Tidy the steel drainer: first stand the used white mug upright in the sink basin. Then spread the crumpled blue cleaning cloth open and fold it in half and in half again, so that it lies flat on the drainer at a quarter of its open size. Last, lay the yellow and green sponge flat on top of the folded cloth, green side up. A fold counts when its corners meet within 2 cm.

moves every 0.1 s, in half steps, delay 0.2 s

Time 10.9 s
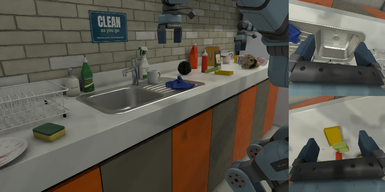C516 R688524628500600500427500432094e787492624 L532502467500600500427500432094e560465371

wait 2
L498500499
L497502495502498499500
L494504491504494499500
L491504488504494499500e505510488
L488504487504494501500e507510486
L488506487506492500500e504520484
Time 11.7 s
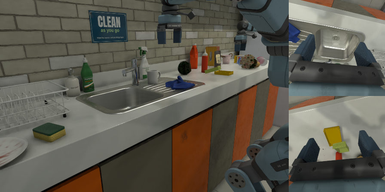C516 R688524628500600500427500432094e787492624 L531502466500600501428501431094e560467370

L488510485506490498500e504526482
L485512483508488498500e504530482
L484514486508488498500e503534481
L484516488510488497500e501542481
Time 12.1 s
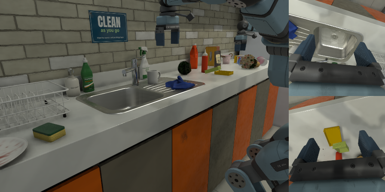C516 R688524628500600500427500432094e787492624 L528504463500600506432504426094e561471367

L485520489510488497500e500544484
L485522491509490496500e497546488
L485524498509490496500e496546491
L486524504511490495500e493550496
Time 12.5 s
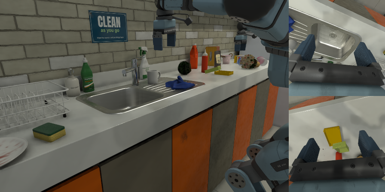C516 R688524628500600500427500432094e787492624 L525507460501599513440511421094e561480363

L488524509511492495500e489556499
L488526516512492497500e486552508
L490526523510494497500e482550511
L494524531509494496500e478548518
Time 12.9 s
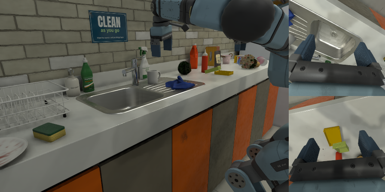C516 R688524628500600500427500432094e787492624 L522512461504598521446520418094e559491362

L496520538509496496500e477544524
L497520544507498496500e474544527
Re499494498 L499516550508500498500e472536534
L500512554506500500500e472528534
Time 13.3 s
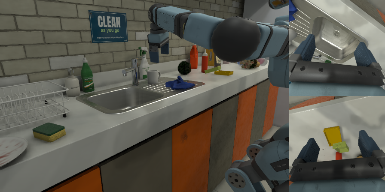C516 R688524628500600500427500432094e787492624 L520517466505596528450527418094e555501366

L503504559506500500500e469522541
L505502561504502501500e469516547
L507498560504502501500e471512547
L509496560503504503500e474506542
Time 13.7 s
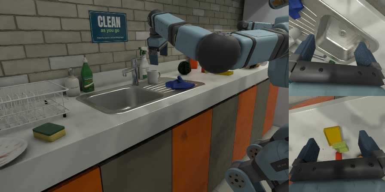C516 R688524628500600500427500432094e787492623 L520520479507594533451532419094e549508374

L511492557503504505500e473498548
L512490555502504506500e476494543
L512488553e477490545
L511486549500502506500e481486538
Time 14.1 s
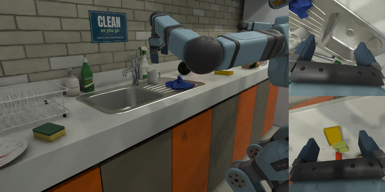C516 R688524628500600500427500432094e787492623 L522520492505593535448533421094e543510384

L512486545500502508500e483484538
L513486540500502506500e485480531
L509486535500502506500e487484530
L508486529500502506500e490484523
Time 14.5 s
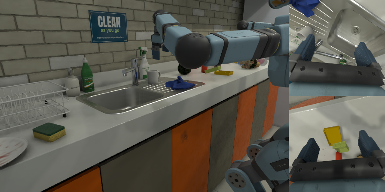C516 R688524628500600500427500432094e787491623 L524517503502594535445530422094e538507393

L509490525499502504500e490486523
L507490521499502504500e496488518
L506492517e496488516
L503494512501500502500e498492507
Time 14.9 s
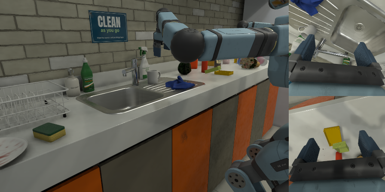C516 R688524628500600500427500432094e787492623 L526514510498594534443527423094e536503400

L502496506501500502500
hold
hold
L498508517498498501500
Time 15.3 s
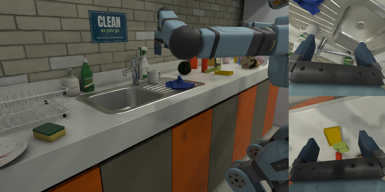C516 R688524628500600500427500432094e787492623 L527513512497594534442526423094e535501402

L496514538496494499500
L492524564494488500500
L490532581492486500500
L489536592489484499500
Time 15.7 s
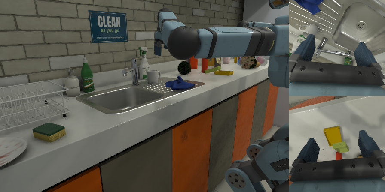C516 R688524628500600500427500432094e787492623 L527514516496594533443525422094e534502406

L488536596489482499500e489498602
L488534598492482500500e495494607
L488534598492482500500
L490536596489484499500
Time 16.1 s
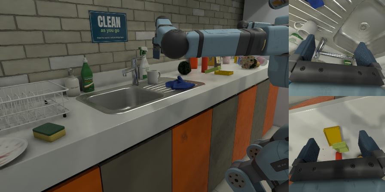C516 R688524628500600500427500432094e787492623 L524522535494597525454519414094e530502427

L488536596489484499500
L488536598492482500500
L488536598492482500500
L490536598490482501500e535498617
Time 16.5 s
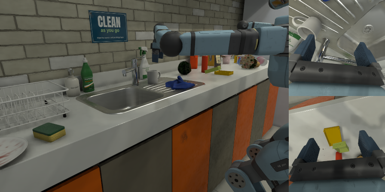C516 R688524628500600500427500432094e787492623 L522529557492598516465512407094e532503451

L490536596490482501500e543496617
L489532594492484500500e553498616
L489530585494486500500e559502609
L492522564494488500500e554500587
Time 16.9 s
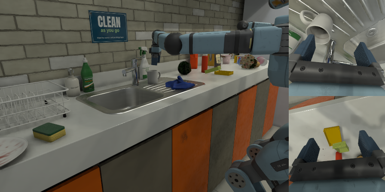C516 R688524628500600500427500432094e787492623 L520537578491599507478505402094e540503477

L494514541496492501500
L497504519
hold
hold
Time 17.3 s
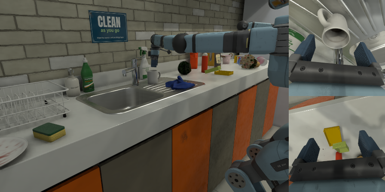C516 R688525628500600500427500432094e787492623 L518543593492600501487500401094e551503497

hold
hold
L500500500
L496510499
L493526498
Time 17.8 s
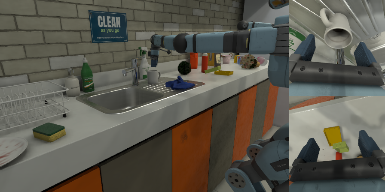C516 R688524628500600500427500432094e787492623 L518543593491600501487500401094e552503497

L489542497
L486554495499500498500
L489558497
L494556500
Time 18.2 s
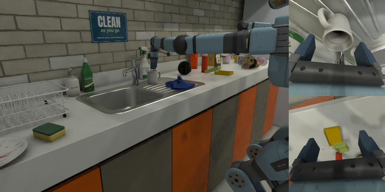C516 R688524628500600500427500432094e787492623 L516548593491600501487500401094e552506497

L496550499
L496540499
L498526499
L500510500
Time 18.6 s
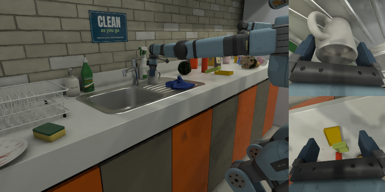C516 R688524628500600500427500432094e787492623 L515560592492600501487500401094e553512498

L500502500
L500500500500500500494
hold
hold
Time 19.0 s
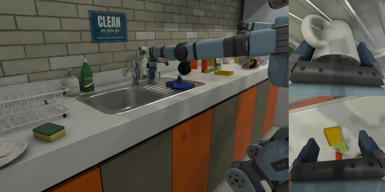C516 R688524628500600500427500432094e787492623 L514563592492600501487500401094e553514498

L500500500500500500494
hold
L500500500500500500494
hold
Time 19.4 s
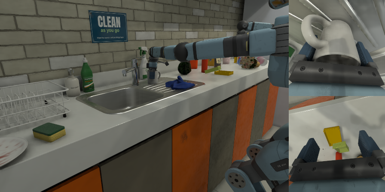C516 R688524628500600500427500432094e787492623 L514564592492600501487500401082e553514498

L500500500500500500494
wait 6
R483506492500508500500 L503484497
R465510484500518500494 L506464492e485478483
R448514476500528500500 L508438481e474464472
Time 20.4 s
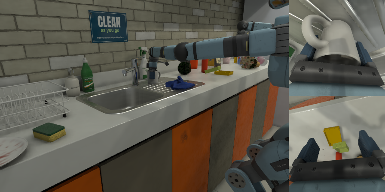C516 R688525628500600500426500433094e787492623 L514563592492600501487500401079e553514498

R439518471500534500490 L508424467
R434520468500536500500 L501442440500502500500
R432520468500536500496 L490468414500504500500
R430520469500536500500 L481488402500506500500
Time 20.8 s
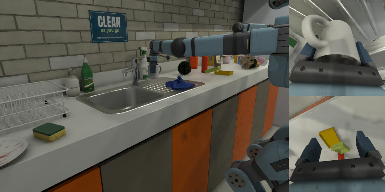C516 R676528622500600500413500451084e777490628 L516550587491600501487500401079e548508492

R432520468501536502496 L480496400499506498500e456498394
R434520468501536502500 L480500400498506499500
R434520470500536500497 L478498400498506501500
R432520468500536500500 L474502401500506500500
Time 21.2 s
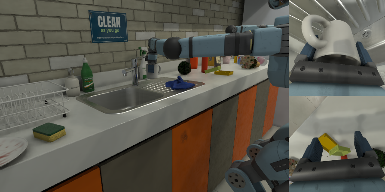C516 R661533616500600500403500477076e761489632 L512548566491600502483500402079e537507470

R432520468500536500496e425490505 L468506401500506500500
R434520468501536502500 L466506401500508500500
R434520470501536502496 L465506404499508498500
R434520470500536500500 L463510406499506498500e497502416
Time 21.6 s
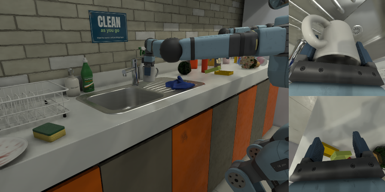C516 R646537609501600500400501504069e744488634 L506549544491600502478500402079e531509448

R432520470500536500496 L460518411500506500500e500502421
R432520470501536502500 L463536421500506500500e503504431
R434520470501534502496 L466556434500506500500
R434520470500534500500 L476576463
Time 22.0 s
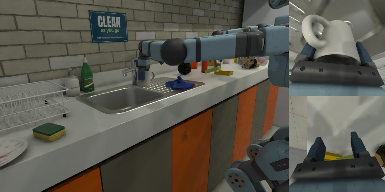C516 R631542602501600500405501532061e727488634 L498553524491600503473500404079e530509429

R432520470500536500496 L484592488
R432522470500536500500 L491600504
R434522470501536502497e430502477 L494598508
R434520468501536502500 L494592508
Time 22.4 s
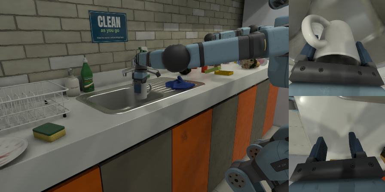C516 R616546595501600500417501556053e711489630 L493571517492600503471500404079e531515422

R434518468501536502496 L495584505
R434520470500536500500 L495574505e503526520
R432520470500536500496 L497562505e503518518
R434520470501534502500 L499546504
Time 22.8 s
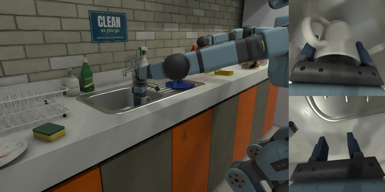C516 R601551588500600500436500577046e695491625 L492592519491600502471500404079e532523427

R436518469501534502500 L499532502
R448514476501528502500 L499514502
R464512482500520500500 L500502500
R483506492500510500500
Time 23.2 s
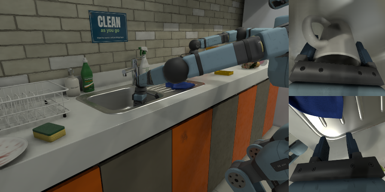C516 R586555582500600500458500591042e681494617 L491602520491600503471500404079e533527430

R495500497501502502497
R501498502501500502497
R502500501500500500497 L500498500
R502500499500500500497
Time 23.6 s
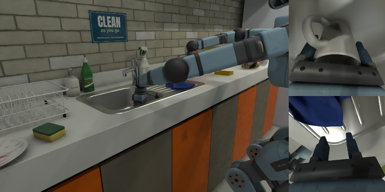C516 R583556580500600500464500593042e676495613 L491602520491600503471500404079e533527430

hold
hold
L500498500500500500490
L500502500
L500506500
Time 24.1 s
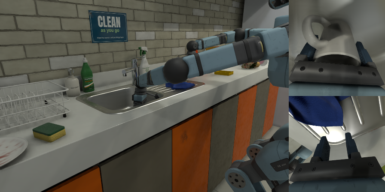C516 R583556580500600500464500593039e676495614 L491602520491600503471500404079e533527430

L500508500
L500510500
L502510499
L502508499
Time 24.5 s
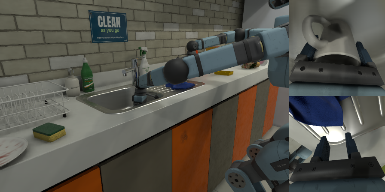C516 R583556580500600500464500593039e676495614 L491603520491600502471500404079e533528431

L500498500
hold
L500498500
hold
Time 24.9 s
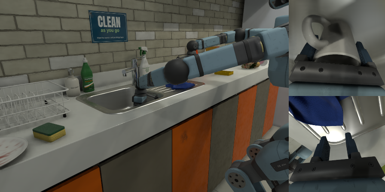C516 R583556580500600500464500593039e676495614 L491604520491600503471500404079e533528431

hold
hold
L500500500500500500515
hold
hold
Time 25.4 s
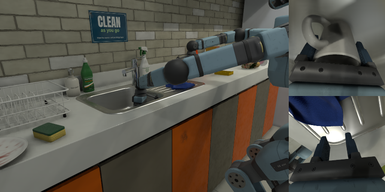C516 R583556580500600500464500593039e676495614 L491604520491600503471500404079e533528431

hold
L500500500
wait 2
L502482499
L504460499
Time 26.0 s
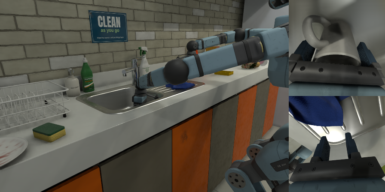C516 R583556580500600500464500593039e676495614 L491604520491600503471500404094e533528431

L504438499
L504426499500502500500
L504430499498512499500
L502438499498524499500
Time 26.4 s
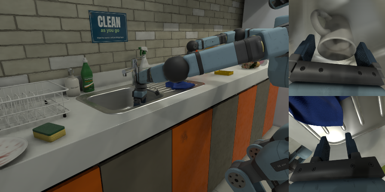C516 R583556580500600500464500593039e676495614 L492594519491600503471500404094e533525429

L501438502498530499500e496470493
L501430502498534499500e495464495
L500426500498536499500
L502426499498534499500
